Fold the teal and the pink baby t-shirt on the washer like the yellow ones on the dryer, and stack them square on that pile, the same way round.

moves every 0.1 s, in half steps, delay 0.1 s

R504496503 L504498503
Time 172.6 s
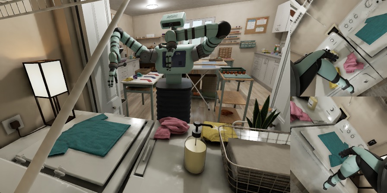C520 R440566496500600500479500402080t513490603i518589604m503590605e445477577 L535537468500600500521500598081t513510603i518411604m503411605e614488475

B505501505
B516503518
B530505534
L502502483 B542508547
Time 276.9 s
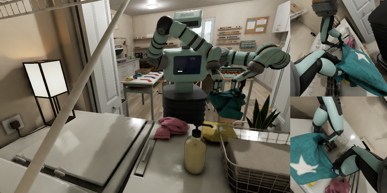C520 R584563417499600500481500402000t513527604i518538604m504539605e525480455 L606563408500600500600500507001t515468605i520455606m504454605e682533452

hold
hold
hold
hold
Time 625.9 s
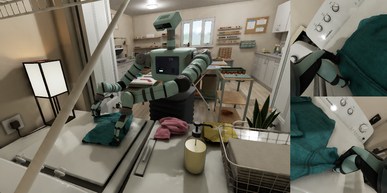C520 R414612460501600501447501415000t510530606i518538604m505542605e443586548 L463612402499600499535501594058t513496604i518426606m504426605e545553426

L504486508t500499501
L506476512m499500500
L509468518
L508470525i500498500
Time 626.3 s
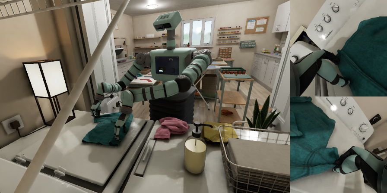C520 R413612459501600501447501415000t510530606i518538604m505542605e443586549 L463610403500600500535500594057t513495605i518425606m504426605e546552425

L509482530501498498500t500493500i500503500m500503500
L511490534501496498500t500501499i500500499m500499500
L513496541500496500500t500498500i500501500m500502500
L515498545500496500500t500504499m500498500
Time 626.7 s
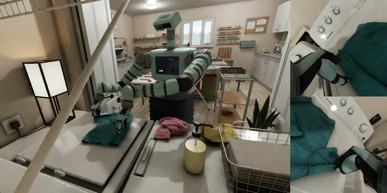C520 R414612459501600501447501415000t510530606i518538604m505542605e443586549 L465606409500600500534500594052t513492605i518427606m503427605e548551424

L515496548501494498500m500499500
L515496551503494500500e496502505
L514498550502496501500t500501500
L513496544500496500500
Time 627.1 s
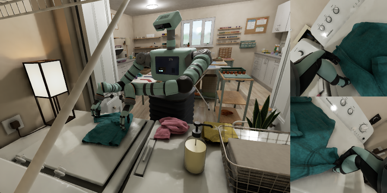C520 R414612459501600501447501415000t510530606i518538604m505542605e443586549 L468606420500600501530499595057t513495604i518426606m503426605e548553425

L513498538501494498500
L509502533i500500499
L509510528
L508518519
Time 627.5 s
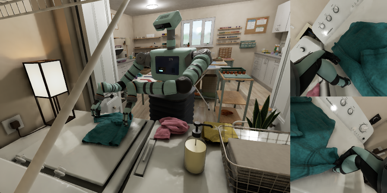C520 R414612459501600501447501415000t510530606i518538604m505542605e443586549 L470606429500600501527499596057t513496604i518426606m503426605e547554426

L507524513
L505520509
hold
hold
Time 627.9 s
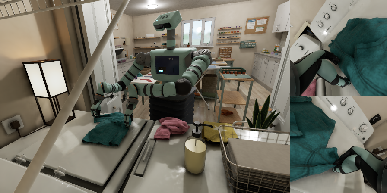C520 R414612459501600501447501415000t510530606i518538604m505542605e443586549 L471611432500600501527499596057t513496604i518426605m503426605e547557427

hold
L502498501
L502502501i500500501
L502504501
L503504500
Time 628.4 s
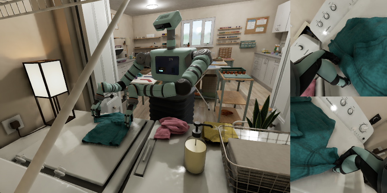C520 R414612459501600501447501415000t510530606i518538604m505542605e443586549 L471611432500600501527499596057t513496604i518426605m503426605e547558428

L503504500
L503506500
L503504500i501499500
L503504500
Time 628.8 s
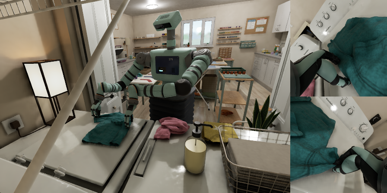C520 R414612460501600501447501415000t510530606i518538604m505542605e443586549 L471612432500600500527500596057t513496604i517426606m503426605e547558428

hold
hold
L502486501
L502474504
L502468510
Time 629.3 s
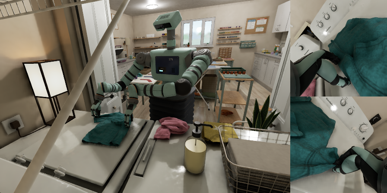C520 R414612460501600501447501415000t510530606i518538604m505542605e443586548 L471610432500600501527499596058t513496604i518425606m503426605e547558428

L503468518
L502480530500498500500
L502492542
L502496548498496499500
